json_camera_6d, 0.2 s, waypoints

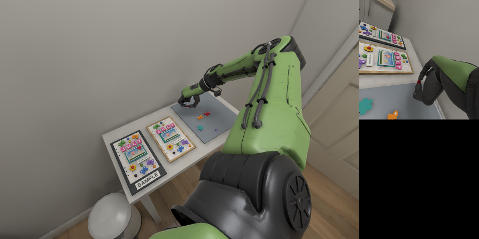R 38 -65 783, -14 66 74, -99 -14 -6, 5, tips 18 33 107, 19 59 108, 6 45 62, -10 43 56. Base. Head -51 48. Camera 609, 0 -67 -75
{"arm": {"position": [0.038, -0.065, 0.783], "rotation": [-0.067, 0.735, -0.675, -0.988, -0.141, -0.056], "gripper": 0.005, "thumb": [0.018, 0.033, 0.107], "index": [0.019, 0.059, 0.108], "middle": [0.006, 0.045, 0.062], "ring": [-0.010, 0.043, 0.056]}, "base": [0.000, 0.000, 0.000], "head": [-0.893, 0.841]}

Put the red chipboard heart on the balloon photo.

{"arm": {"position": [-0.019, -0.004, 0.777], "rotation": [-0.131, 0.792, -0.597, -0.986, -0.164, -0.001], "gripper": 0.000, "thumb": [0.019, 0.040, 0.103], "index": [0.020, 0.051, 0.103], "middle": [0.006, 0.045, 0.063], "ring": [-0.010, 0.043, 0.056]}, "base": [0.000, 0.000, 0.000], "head": [-0.891, 0.841]}
